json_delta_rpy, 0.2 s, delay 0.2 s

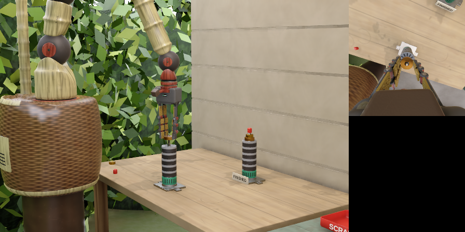R 381 -273 215, -1 1 -100, 36 -93 -1, 37. Base. Camera -653 -1913 581, 54 83 -15, 84 -54 -1

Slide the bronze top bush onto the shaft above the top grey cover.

{"arm": {"position": {"x": -0.1, "y": 0.9, "z": -8.7}, "grip": 0.26}}
